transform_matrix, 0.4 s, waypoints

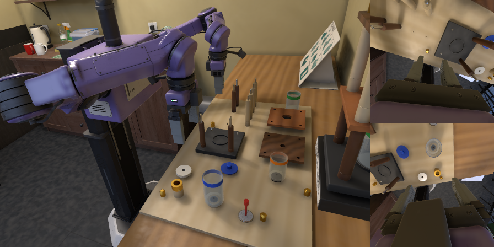R 447 -268 264, 0 0 -100, 0 -100 0, 94. L 424 110 206, 0 0 -100, 17 -99 0, 42. Base. Camera 696 -769 627, -38 76 -53, 92 39 -10
right matrix: 1.000 0.002 0.000 0.447 0.002 -1.000 0.002 -0.268 0.000 -0.002 -1.000 0.264; gripper: 0.094
left matrix: 0.985 0.171 0.003 0.424 0.171 -0.985 -0.002 0.110 0.002 0.002 -1.000 0.206; gripper: 0.042
base: 0.000 0.000 0.000

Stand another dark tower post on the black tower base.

right matrix: 1.000 0.002 0.001 0.447 0.002 -1.000 0.001 -0.268 0.001 -0.001 -1.000 0.263
left matrix: 0.433 0.901 -0.001 0.436 0.901 -0.433 0.002 0.186 0.001 -0.002 -1.000 0.194
